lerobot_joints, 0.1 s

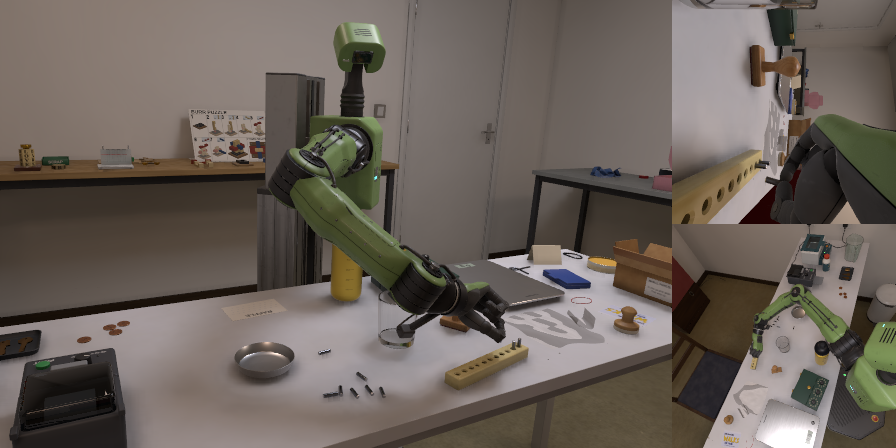R joints -31 89 80 52 7, 475 -468 806, 82 8 -57, -1 99 14, 0, tips 18 37 106, 19 53 108, 7 44 65, -10 43 58. Torso joints 536. Base. Camera 403 -1352 1196, -27 93 -24, 96 28 4
{"j1.pos": -31.0, "j2.pos": 88.8, "j3.pos": 79.5, "j4.pos": 52.0, "j5.pos": 6.7, "grip.pos": 0, "thumb_x.pos": 17.6, "thumb_y.pos": 36.9, "thumb_z.pos": 106.3, "index_x.pos": 19.2, "index_y.pos": 53.0, "index_z.pos": 108.5, "middle_x.pos": 6.5, "middle_y.pos": 44.4, "middle_z.pos": 65.1, "ring_x.pos": -10.1, "ring_y.pos": 42.5, "ring_z.pos": 57.7, "t1.pos": 535.8, "forward.pos": 0.0, "left.pos": 0.0, "turn_left.pos": 0.0}

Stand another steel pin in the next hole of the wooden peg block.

{"j1.pos": -29.9, "j2.pos": 87.6, "j3.pos": 84.3, "j4.pos": 46.3, "j5.pos": -2.6, "grip.pos": 0, "thumb_x.pos": 17.6, "thumb_y.pos": 40.5, "thumb_z.pos": 105.0, "index_x.pos": 19.9, "index_y.pos": 49.0, "index_z.pos": 106.2, "middle_x.pos": 6.5, "middle_y.pos": 44.6, "middle_z.pos": 65.8, "ring_x.pos": -10.1, "ring_y.pos": 42.6, "ring_z.pos": 57.6, "t1.pos": 535.8, "forward.pos": 0.1, "left.pos": 0.0, "turn_left.pos": 0.0}
